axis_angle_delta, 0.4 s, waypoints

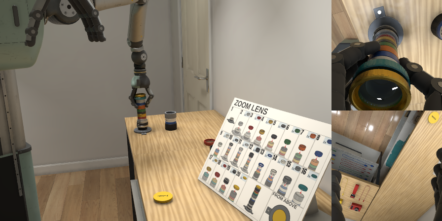R 515 45 1348, 0 0 -100, 0 100 0, 126, tips 0 -75 145, 23 74 147, 0 74 147, -23 74 147. L -127 682 987, 0 -1 -100, 75 66 -1, 36, tips 0 23 144, 23 -18 145, 0 -31 147, -23 -20 145. Base. Camera 1231 -270 1363, -75 61 -24, 64 77 -5

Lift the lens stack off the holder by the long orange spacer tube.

right position: 0.0 0.0 0.0
left position: 0.0 0.0 3.4; gripper: 2.2; thumb: 0.0 -2.1 -0.8; index: 0.0 0.6 -0.2; middle: 0.0 2.4 -0.7; ring: 0.0 1.0 -0.4
base: 0.0 0.0 0.0
